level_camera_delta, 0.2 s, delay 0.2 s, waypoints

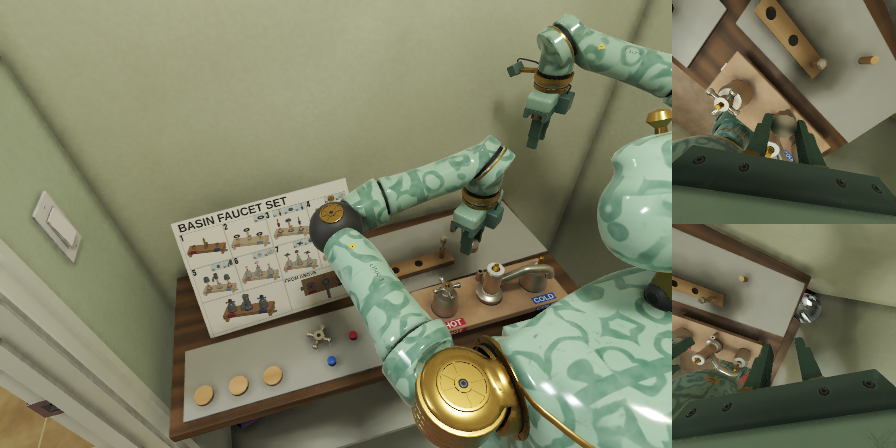R 389 535 771, 1 100 0, 65 -1 76, 32. L 219 654 583, 0 100 0, 67 0 74, 32. Base. Camera 1675, -7 70 71, 99 10 0

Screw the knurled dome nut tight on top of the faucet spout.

R500500500 L526486478500466500490 B500500500
